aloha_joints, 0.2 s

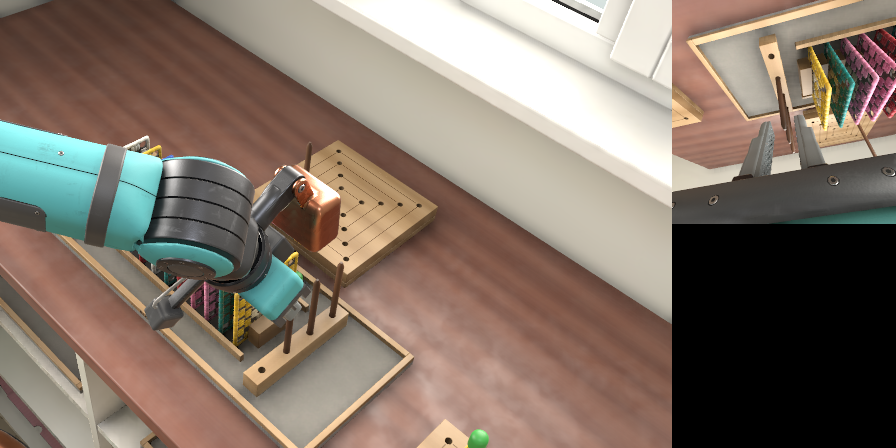R joints 55 -15 118 26 57 -57, 421 -377 945, 49 -7 -87, 15 99 1, 24. Camera -34 -667 1593, 64 33 -70, 55 -83 11
[0.964, -0.254, 2.066, 0.446, 1.003, -0.991, 0.22]

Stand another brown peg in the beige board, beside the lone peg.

[0.961, -0.251, 2.068, 0.442, 0.999, -0.987, 0.22]
